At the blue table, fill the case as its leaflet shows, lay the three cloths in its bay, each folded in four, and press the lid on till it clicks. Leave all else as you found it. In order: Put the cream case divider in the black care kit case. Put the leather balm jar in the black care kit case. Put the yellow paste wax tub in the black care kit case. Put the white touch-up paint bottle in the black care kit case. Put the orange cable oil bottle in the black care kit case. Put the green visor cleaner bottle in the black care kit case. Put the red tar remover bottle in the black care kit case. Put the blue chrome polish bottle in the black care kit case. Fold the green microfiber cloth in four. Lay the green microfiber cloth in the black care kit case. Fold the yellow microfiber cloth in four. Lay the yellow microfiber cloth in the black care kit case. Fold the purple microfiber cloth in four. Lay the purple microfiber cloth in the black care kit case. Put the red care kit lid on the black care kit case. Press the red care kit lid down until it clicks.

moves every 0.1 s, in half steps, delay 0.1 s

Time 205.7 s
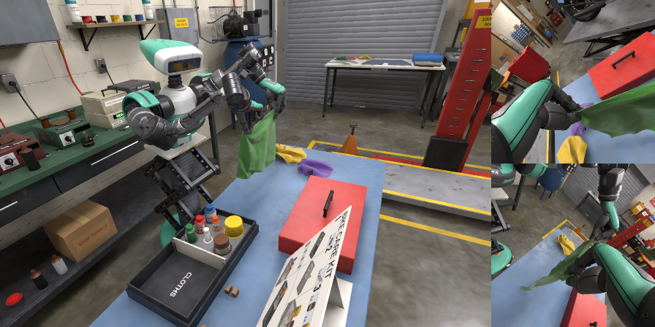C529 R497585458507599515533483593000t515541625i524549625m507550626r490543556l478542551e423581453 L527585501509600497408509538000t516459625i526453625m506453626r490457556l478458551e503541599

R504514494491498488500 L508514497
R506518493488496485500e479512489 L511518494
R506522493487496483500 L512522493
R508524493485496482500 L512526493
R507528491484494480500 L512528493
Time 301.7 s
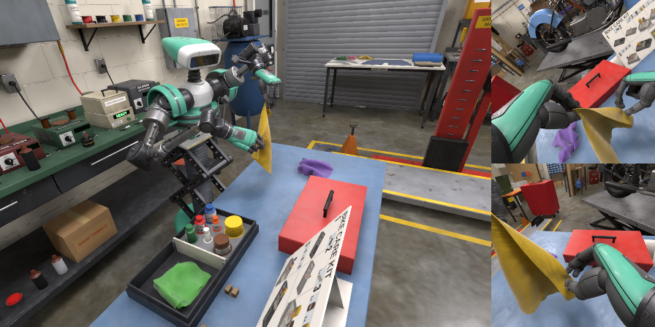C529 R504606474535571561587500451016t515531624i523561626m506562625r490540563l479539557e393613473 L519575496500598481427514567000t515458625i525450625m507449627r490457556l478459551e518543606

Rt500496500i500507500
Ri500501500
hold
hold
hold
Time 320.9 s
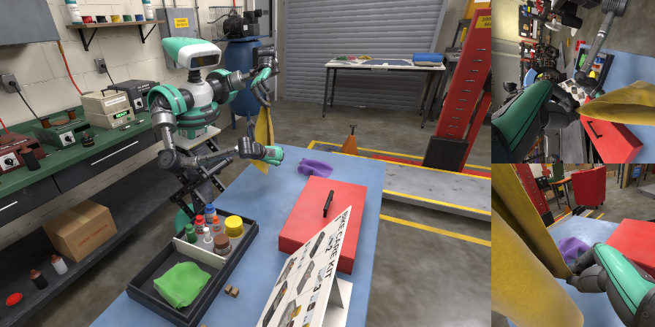C529 R523632495506567574600500492000t514543625i524550626m505549625r490543556l478542551e419625482 L518575499538582457572503570000t515456625i525450625m507449627r490457556l478459551e529559613

hold
hold
hold
hold
hold
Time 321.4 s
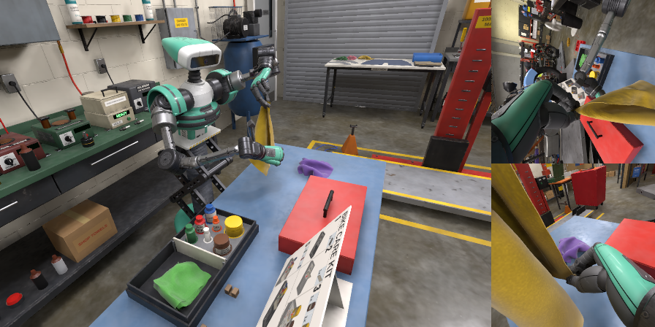C529 R523632495506567574600500492000t514543625i524550626m505549625r490543556l478542551e419625482 L518575499538582457572503570000t515456625i525450625m507449627r490457556l478459551e529559613

R499500496498500501500
R494500489496502501500 L501500502
R491500482494506502500 L505502502502502499500
R487500477492508503500 L507504502502504499500
R484500468491508503500 L507504502502504499500
R482498462488510502500 L511504500501504497500
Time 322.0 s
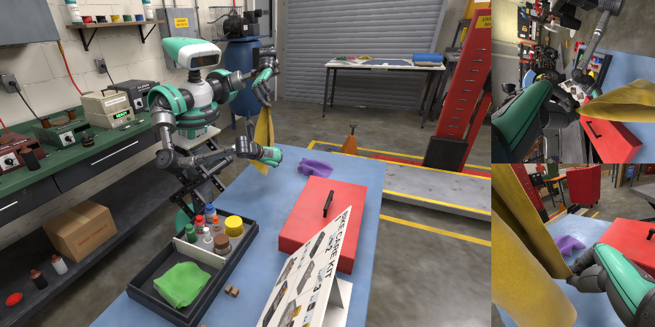C529 R521632490508571570599501488000t514543625i524550626m505549625r490543556l478542551e417624480 L519576499537583457573503568000t515456625i525450625m507449627r490457556l478459551e529560613

R479496459486510503500e473480484 L513506500501504497500
R479494459487512505500 L511508500502506499500
R479488459487512505500 L511506502504506499500
R479486461486512503500 L511506502504504499500
R479484461484512504500 L511506502502504499500
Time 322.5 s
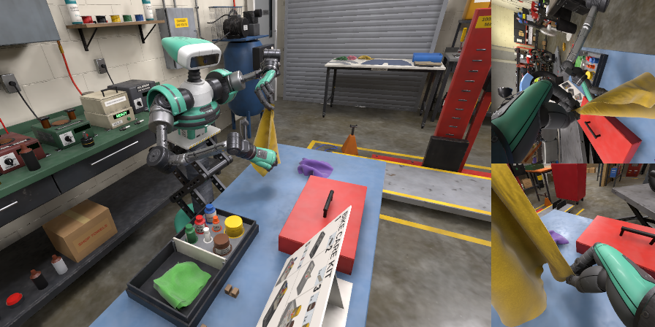C529 R516631479512579560597503477000t515543625i524550626m505548625r490543556l478542551e410620477 L522578499536583458576500565000t515456625i525450625m507449627r490457556l478459551e530562612

R480482463484510504500 L511506502501506497500
R481478465487510505500m500488493 L513506502503506497500
R481476466487512505500 L513506502504504499500
R482474468487512505500 L511506502502504499500
R482472468486512503500 L511506502502506499500
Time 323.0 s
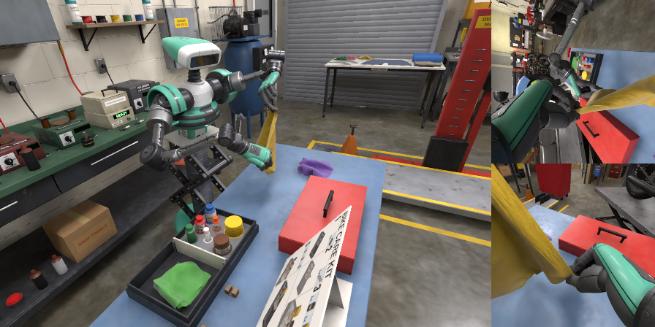C529 R511626469514586548594503467000t515543625i524550626m506547624r490543556l478542551e405615474 L525580499536583458579498562000t515456625i525450625m507449627r490457556l478459551e530563611

R485468471486512503500 L511506502502506499500
R485468471485512506500 L511506502504504499500
R487466475485510506500 L513506502503504497500
R487464477486510503500 L511506502503506497500
R488462479486512503500t503529486 L511506502502506499500
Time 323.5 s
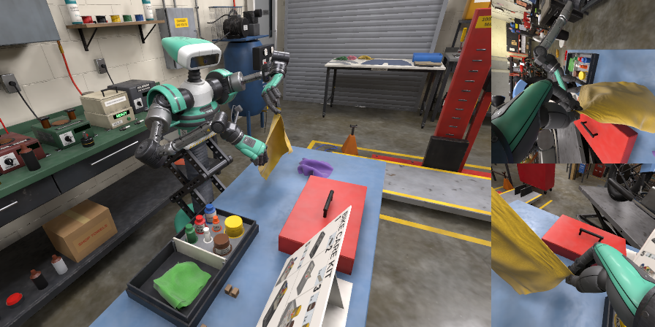C529 R507617461516592535590501457000t516543625i524550626m506547624r490543556l478542551e403609471 L528582499535584458582495558000t515456625i525450625m507449627r490457556l478459551e530565610

R489460481487512505500 L511506502502504499500
R490458484485512506500 L511506502504504499500
R493456486484512504500 L514506503504506499500
R495456487486512503500 L514506503
R497456491487510505500 L514506503501504497500
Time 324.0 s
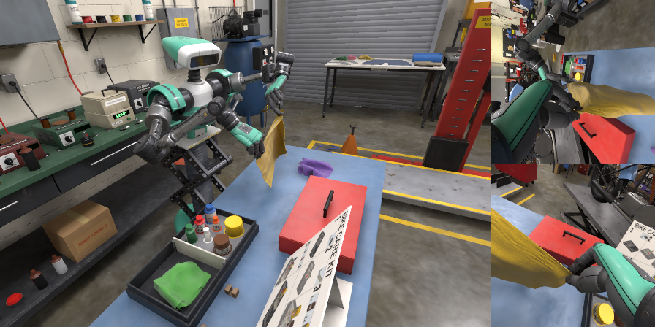C529 R505606455515597520585498447000t516543625i524550626m506547624r490543556l478542551e404604470 L531584500533584458584493553000t515456625i525450625m507449627r490457556l478459551e530566608

R497454492487510505500 L514506503503506497500
R498452494487512505500 L514506503504506499500
R499454498486512503500 L513506502504504499500
R502456499486510503500 L512506504503504497500
R503462501489508504500 L512504504
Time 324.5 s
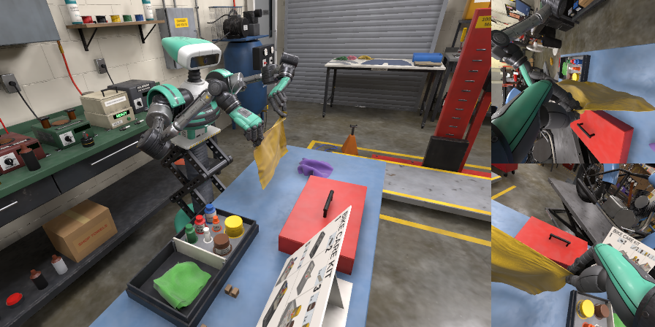C529 R504594454513599507579494439000t516543625i524551626m506546623r490543556l478542551e409598469 L535586500533585458587491549000t515456625i525450625m507449627r490457556l478459551e530567607

R503468501491508503500 L510504505502502499500
R503476501494506502500 L508504504502502499500
R500484500496504501500 L507504502
R499492498 L505502502
L503502503502500499500
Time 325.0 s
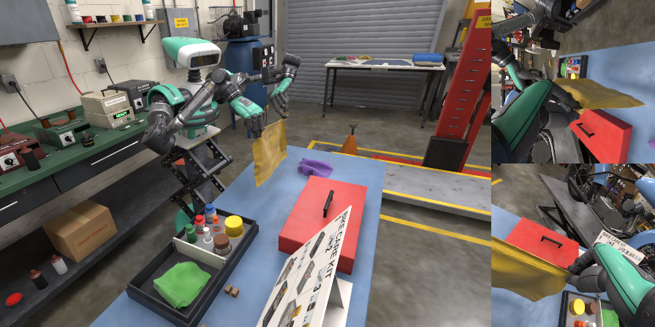C529 R505588454511599499576491435000t516543625i524551626m506545623r490543556l478542551e414594469 L536587500532585458588490547000t515456625i525450625m507449627r490457556l478459551e530568606

hold
hold
hold
hold
R497498499
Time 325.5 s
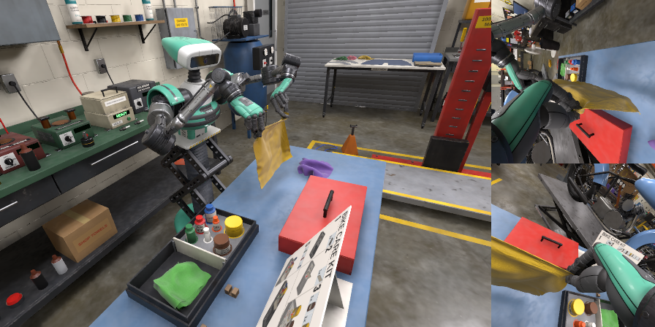C529 R505588454511599499576491435000t516543625i524551626m506545623r490543556l478542551e414594469 L536587500532585458588490547000t515456625i525450625m507449627r490457556l478459551e529568606

hold
hold
hold
hold
hold
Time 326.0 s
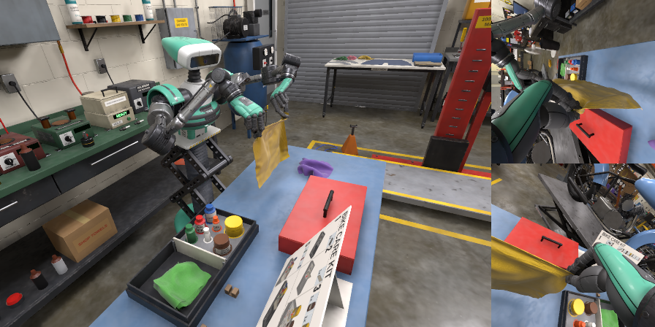C529 R505588454511599499576491435000t516543625i524551626m506545623r490543556l478542551e414594469 L536587500532585458588490547000t515456625i525450625m507449627r490457556l478459551e529568606

hold
hold
hold
hold
R499506496 L503508501
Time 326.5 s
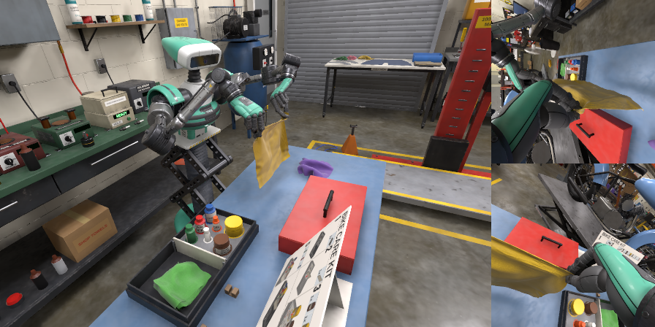C529 R505588454511599499576491435000t516543625i524551626m506545623r490543556l478542551e414594469 L536587500532585458588490547000t515456625i525450625m507449627r490457556l478459551e529568606

R498516494 L503516501
R499528492 L504528499e503506503
R498536490 L503538497e504510505
R498544490 L504544494
R500546489 L504548494
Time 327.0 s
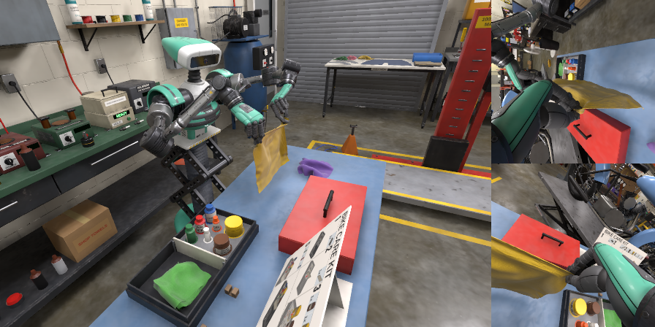C529 R505594453511599499576491435000t516543625i524551626m506545623r490543556l478542551e412596469 L536594498532585458588490547000t515456624i525450625m507449627r490457556l478459551e530570606

R500550487 L504550492
R498548488e477512500 L502550493
R497548491503500501500 L499550496
R492546495 L496546501502500499500
R482544504 L489544510503500503500
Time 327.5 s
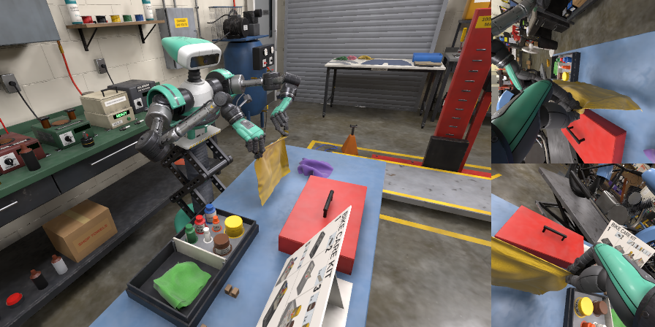C529 R505607450510599500576493435000t516543625i524551626m506545623r490543556l478542551e407600469 L536606496532585458588490547000t515456624i525450625m507449627r490457556l478459551e531576605

R474538512 L481540518504500505500
R468532518 L475534524507498506500e508508523
R465526519 L469528526508498510500e508504521
R463524522 L467524527509500512500
R461522523501500502500 L468524529509500512500
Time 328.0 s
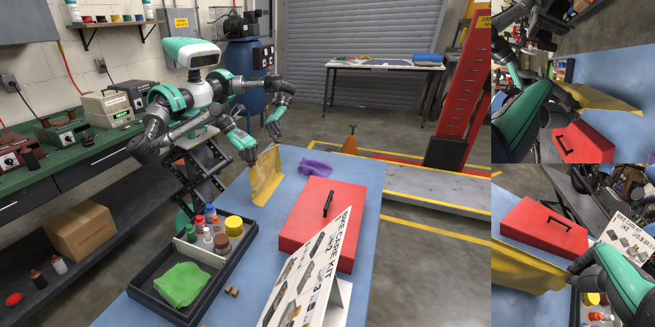C529 R498616455510599500576492435000t516543625i524551626m506545623r490543556l478542551e397603469 L529615501527589462588494547000t514455624i525450625m507449627r490457556l478459551e532580609

R461524523 L470526528508500510500
R461524523 L467526527510500509500
R463524522 L467526527510500511500
R463526520 L467528527509500512500
R463528520 L470528528509500512500e504508518
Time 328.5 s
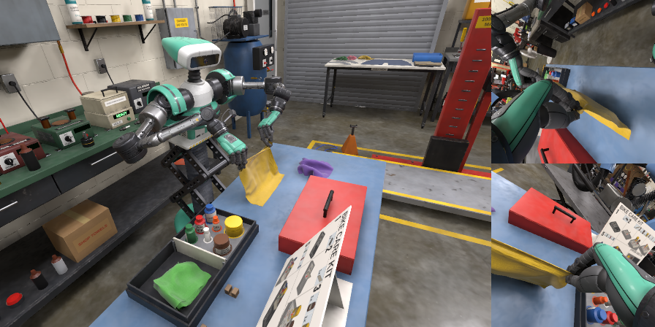C529 R488623461509600500576493435000t516543625i524551626m506545623r490543556l478542551e385602471 L519622507517593468589499546000t514455624i525450625m507449627r490457556l478459551e534583613

R463526522 L470528528510498511500
R465528521 L471530526510498509500
R466532519503500501500 L472532523508500510500
R473534514 L480534520509500512500
R480532509 L487536516508500510500
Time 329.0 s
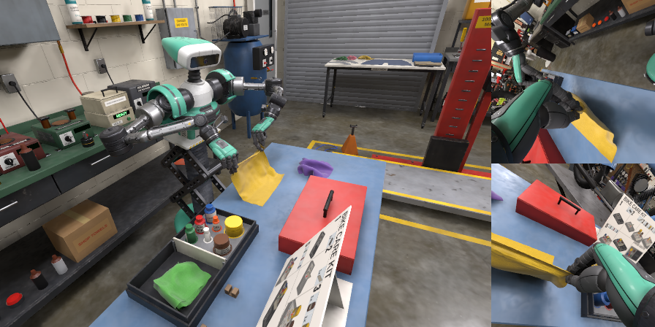C529 R480631467509600501576494435000t516543625i524551626m506545623r490543556l478542551e373595473 L511630513508596474588505546000t515455624i525449625m507449627r490457556l478459551e535586616

R487528505 L491530512507500508500
R490520502501500502500 L495522508506500504500
R494510500 L498512507
hold
hold
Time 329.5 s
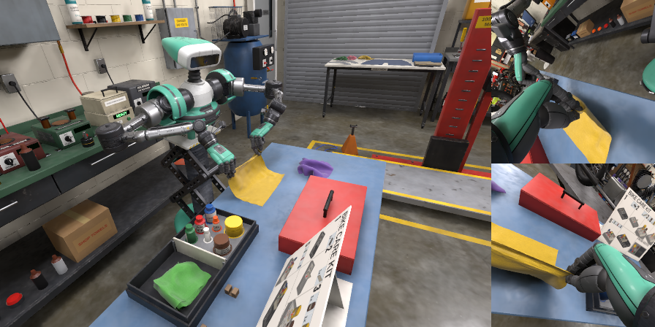C529 R477636469508600502576495435000t516543625i524551626m506545623r490543556l478542551e369592474 L509635515503598478588507547000t515455624i525449625m507449627r490457556l478459551e534590616

hold
R502502495 L505504502503500501500
R509504495503498501500 L511506502503498503500
R518506491503498503500 L519510499503498503500
R526508488504498505500 L525512497506498504500
R531510486504498505500e540536492 L530514495507496506500
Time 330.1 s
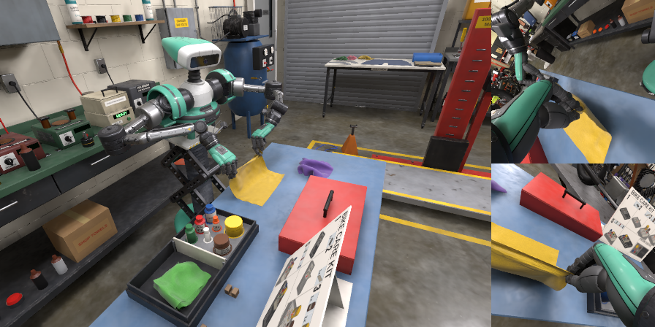C529 R479637468507600503576496436000t516543625i524551626m506545623r490543556l478542551e372595473 L510636514502598479588509547000t515455624i525449625m507449627r490457556l478459551e534591616

R534512483504498505500 L532516495507496506500
R537512484505498507500 L534518494507496506500
R537514484505498507500 L535520496507496508500e496504482
R535516485505498507500 L533520496507496508500
R534520488505496507500 L533522496507496506500
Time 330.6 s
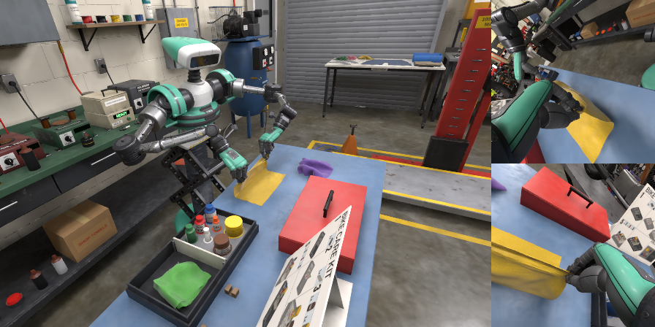C529 R488640465502600507578503437000t516543625i524551626m506545623r490543556l478542551e384605472 L518641512496599484585512551000t515455624i525449625m507449627r490457556l478459551e533593611

R533520486504496505500 L530524495507496506500
R531524486504498505500 L528526496507496506500
R529524487506498504500 L525526497507498506500
R527528488507498506500 L525528497507498508500
R526530488505498507500 L522530496507496508500
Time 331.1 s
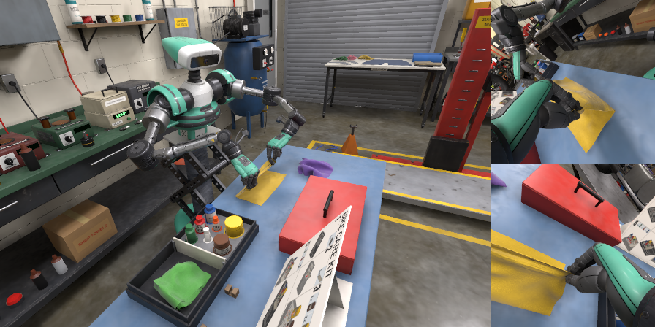C529 R497646462496599511579510439000t516543625i525551626m506545623r490543556l478542551e396612472 L525647511489599489583515554000t515455624i525449626m507449627r490457556l478459551e531596606

R526532488504498505500 L520532497507496506500
R524534489504496505500 L521532499508496505500
R522534490504498505500 L519534499508496505500
R520530491504498505500 L516530498507496506500
R518526491504498505500 L515526499504498505500
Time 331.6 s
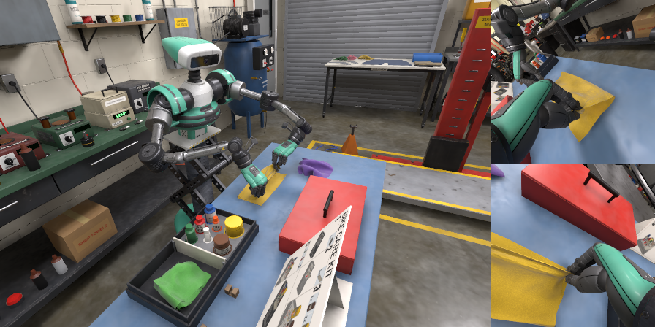C529 R504655460490598515579517442000t516544625i525551626m506545623r490543556l478542551e405615474 L530655509483598494580518558000t515455624i525449626m507449627r490457556l478459551e526600598

R512518493503498503500 L513520500503498503500
R509512495 L510514503504498501500
hold
L501502504502500499500
hold
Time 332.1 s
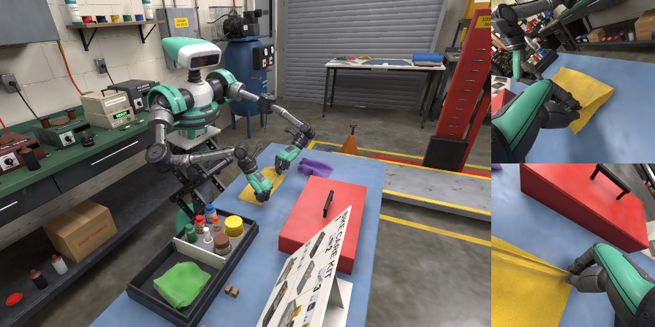C529 R507659459487598517580520443000t516544625i525551626m506545623r490543556l478542551e410617475 L532659509480598496578519559000t515455624i525449625m507449627r490457556l478459551e523602593

hold
Rm499492495 L503500503t504473487m498517490l500499500
R499498498t501518492i497492497m500499498r500499502l500499501 L503498503t503484492i496506497m499509494r500501502l500500501
Rt500497498i499506499m501513501r500498507l501499503 Lt501505498i498493499m500493497r500501504l501501503
R499496496t499482500i500515500m500520502r500498506l501497506 L501496504t501516500i499482501m500488497r500504507l501502507
Rt498478500i499516499m500520502l501498507 Lt501522501i500482500m500482499r500502508l500501504
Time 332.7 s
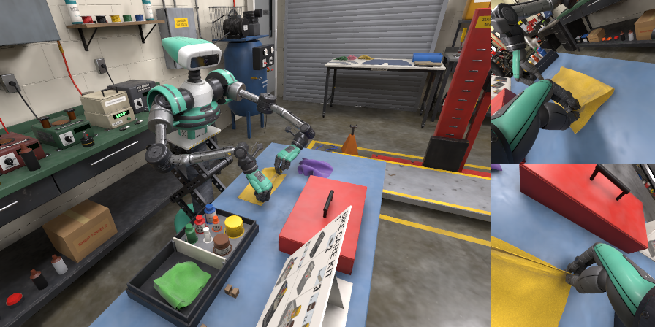C529 R507659459487598517580520443000t517543624i525556627m506550622r490541560l478541553e410617475 L532659509480598496578518559000t515455623i524444626m506447625r490458558l479459553e523602592

R500496500t498480501i499515499m500517502r500500502 L500496500t499521501i499486499m500483500l500501502
Rt499492500i499507499m500508501r500500502 Lt499510500i499496499m500491501l500500502
Rt500499500i500501500m500503501r500500502 Lt500502500m500498501r500500502
R499500503r500500502l500500501 Lr500500501l500500502
Rr500500502
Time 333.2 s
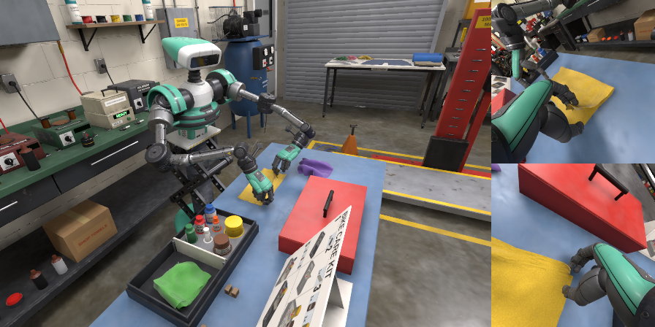C529 R507659458488598517580520443032t515523624i524570625m506570625r490540564l479539559e410616475 L532659509480598497578518559031t515476624i523430625m506430625r490460566l479460558e523602592

Ri500501500 Lt500501500i501500500m500499500l500501501
R502492499t500494500i500506500m500506500 L498496501t500507500i501494500m500493500
R502482499t500493500i500507500m500507500r500500501 L500490500
R504470499t500494500 L503484501
R504458499 L501478504
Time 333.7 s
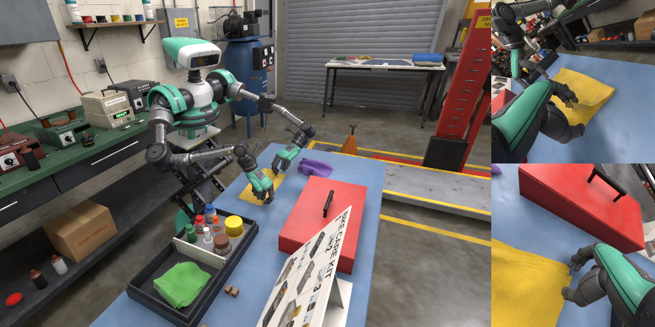C529 R507656458488598517580520443041t515519624i524575626m506575625r490540566l479539560e410616474 L532657509480598497578518559041t515481624i524425625m506425626r490460566l478461559e523601593

R507458502502494499500 L501470504
R507468506502482499500 L501464504e509478507
R508480510503474497500 L499464503500498500500
R507490514502470495500 L494466502499496496500
R506498517502468495500 L490476502500494494500
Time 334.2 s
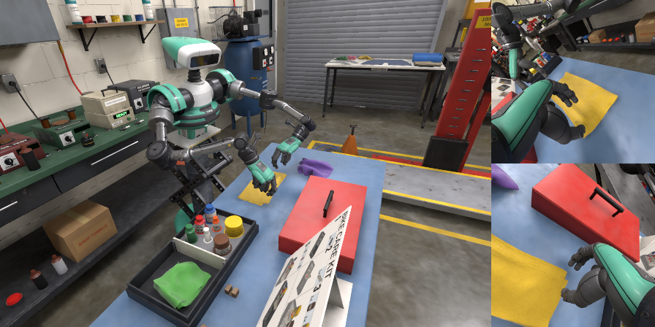C529 R509648460487598517587520455044t515517624i524576626m506576625r490540566l479539560e412613474 L532649510480598496578518560044t515483624i524424625m506424626r490460566l478461559e525597595

R506498515502468495500 L484482502498490490500
R507498514502468495500 L480488503498488488500
R508500516502468495500 L477490502496488489500
R506498517502468495500 L475492501496490489500
R506498515505468496500 L475492503496490489500
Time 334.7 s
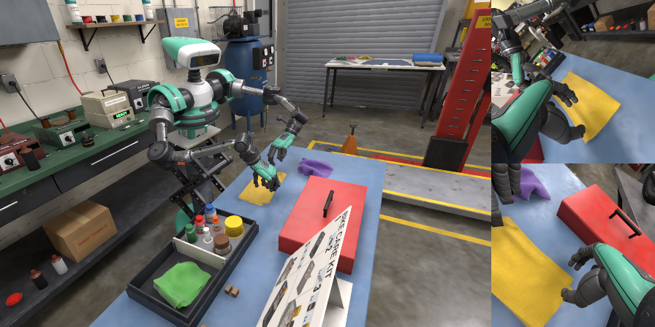C529 R511648464487598515597516483044t515517624i524576626m506576625r490540566l479539560e413614474 L528645510491599493573512567044t515483624i524424625m506424626r490460566l478461559e531594606

R506498515505468496500 L475492503498488490500
R506498515502468495500 L477492502498488490500e509478524
R506498515502468495500 L477492500498488488500
R507498514502468495500 L475492501496488489500
R507498514502468495500 L475492501496488489500
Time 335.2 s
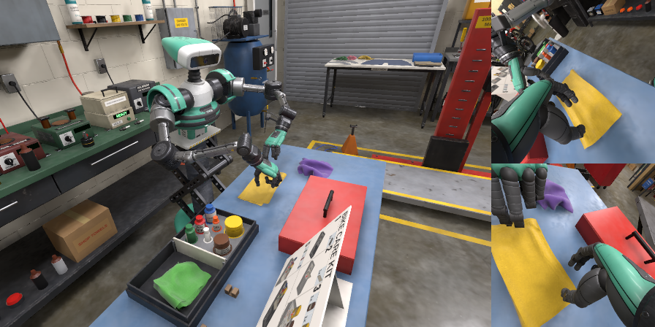C529 R513648468486598513598512513044t515517624i524576626m506576625r490540566l479539560e416614475 L522643510503599490567506574044t515483624i524424625m506424626r490460566l478461559e533590613

R506498515503470497500 L477492502498488488500
R506498515503470497500 L477492502498490488500
R506498517502468495500 L477492500498490488500
R506498517502468495500 L476494498498488488500
R506498515502468495500 L475494496496488489500e499466496
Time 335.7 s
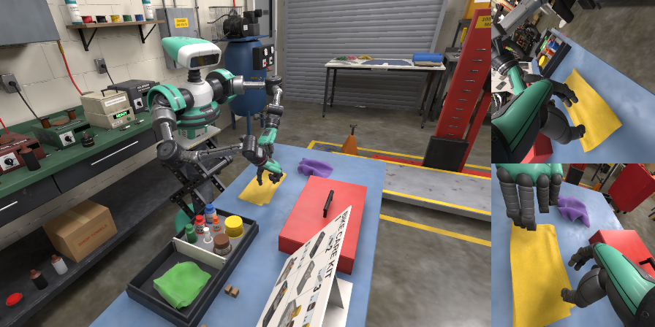C529 R514647472487598512591507542044t515517624i524576626m506576625r490540566l479539560e422614477 L516641510515598489559501581044t515483624i524424625m506424626r490460566l478461559e534584616

R506498515503468497500e525490504 L476498492497490491500
R506498515503468497500 L476502487497490491500
R507496514502468495500 L476504481495492493500
R508500516502468495500 L475506479494494496500
R507498514502470495500 L478508476495496498500
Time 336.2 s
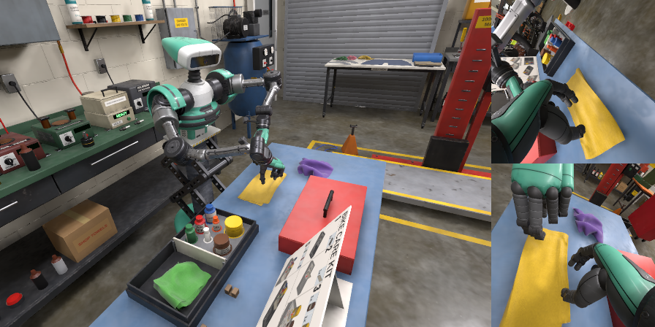C529 R516647475488599510574502567044t515517624i524576626m506576625r490540566l479539560e429612478 L510641506523596487551499586044t515483624i524424625m506424626r490460566l478461559e533577613

R506498515503470497500 L480510475495498498500
R505498513503472497500 L482512475495498498500
R504498511503474497500 L485510476495498498500
R503498509501480497500 L486510480497498497500
R503498509501484497500 L487508481497498499500e492500479
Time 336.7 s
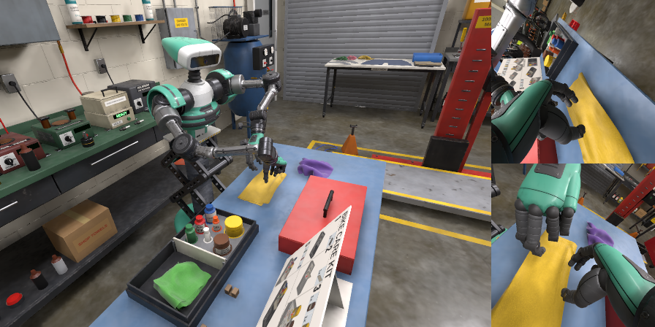C529 R518647479489599510554498584044t515517624i524576626m506576625r490540566l479539560e436610482 L505644500526595483549502587044t515483624i524424625m506424626r490460566l478461559e531578606

R502500506501488497500 L488506485497498499500e492496484
R501500504502490499500 L491504488497498499500
R501498502500494500500 L495502491
L496504495
L498500494
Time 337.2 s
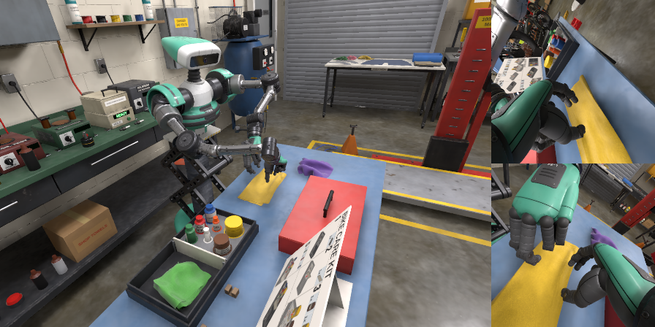C529 R518647480489599509547497588044t515517624i524576626m506576625r490540566l479539560e440608483 L503646496527595482548503588044t515483624i524424625m506424626r490460566l478461559e530578602

hold
L498500501
hold
hold
R499502503 L500502500
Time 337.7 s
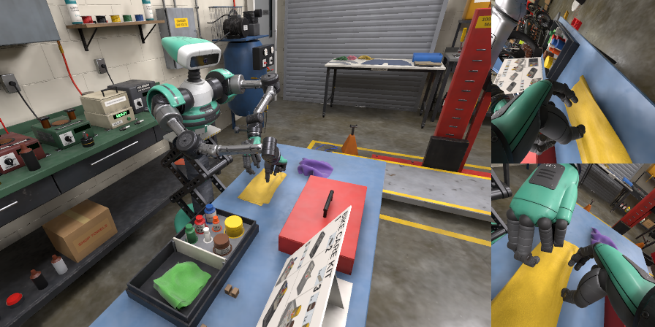C529 R518647480489599509547497588044t515517624i524576626m506576625r490540566l479539560e440608483 L503646496527595482548503588044t515483624i524424625m506424626r490460566l478461559e529579601

R499508504 L500506500
R501514508 L499514498
R502520512 L497522499
R501524515 L497528499
R501530515 L499530496
